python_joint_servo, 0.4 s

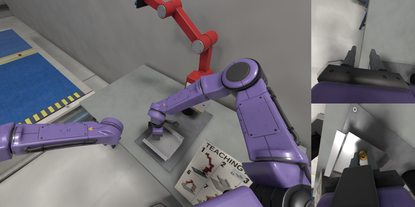R joints 108 24 38 99 91 52 156, 477 -150 70, 0 0 -100, 95 -32 0, 26. L joints 101 25 62 112 -96 -87 -25, 503 75 165, 49 13 -86, 50 -85 16, 42. Torso joints 813. Base. Head -18 48. Camera 126 -25 748, 64 -21 -74, -31 -95 0
right.servo_j([1.889, 0.415, 0.657, 1.729, 1.585, 0.906, 2.721])
right.gripper.move(0.026)
left.servo_j([1.763, 0.439, 1.080, 1.960, -1.671, -1.519, -0.443])
left.gripper.move(0.042)
torso.move(0.813)
base.move(0.000, 0.000, 0.000)
head.move(-0.315, 0.837)

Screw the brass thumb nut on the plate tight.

right.servo_j([1.888, 0.415, 0.657, 1.730, 1.585, 0.906, 2.731])
right.gripper.move(0.042)
head.move(-0.312, 0.837)
